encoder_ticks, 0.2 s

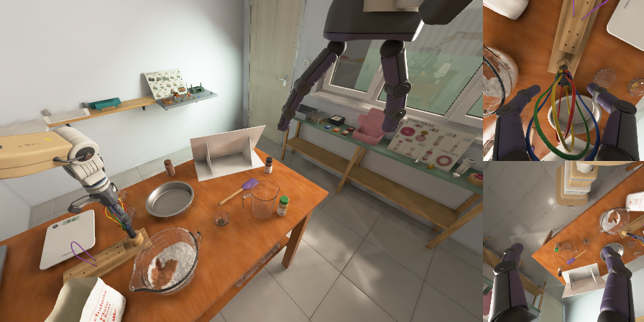R joints 166 -9 -142 74 -66 88 63, 333 -125 614, 0 0 -100, 0 100 0, 126, tips 0 -74 146, 0 74 147. L joints 96 38 -126 59 -63 20 -5, 463 441 185, 0 0 -100, 50 87 0, 77, tips 0 47 146, 0 -46 147. Torso joints 742. Base. Head 1 38. Camera 100 3 724, 79 2 -62, 3 -100 0
3936,1945,430,2890,1299,3052,2763,126,0,-74,146,0,74,147,3136,2476,611,2719,1333,2278,1992,77,0,47,146,0,-46,147,742,0,0,2048,2064,2479

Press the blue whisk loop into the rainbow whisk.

3934,1940,425,2885,1302,3055,2763,126,0,-74,146,0,74,147,3120,2472,610,2709,1343,2277,1991,77,0,48,146,0,-47,147,741,0,0,2048,2064,2479
